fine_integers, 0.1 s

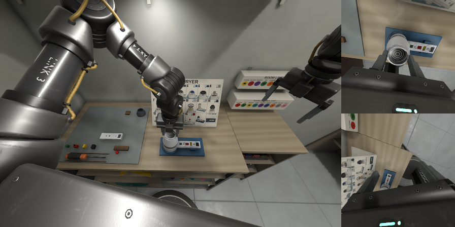R 485 -311 341, 0 0 -100, -73 -69 0, 110. L 412 81 150, 0 0 -100, 12 -99 0, 54. Base. Camera 126 16 639, 64 14 -76, 21 -98 0
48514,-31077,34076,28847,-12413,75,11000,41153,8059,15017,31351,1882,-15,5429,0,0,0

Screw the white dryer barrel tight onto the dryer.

48509,-31062,34085,28845,-12412,78,11000,41090,8148,15028,31357,1472,-47,4278,-1,0,1
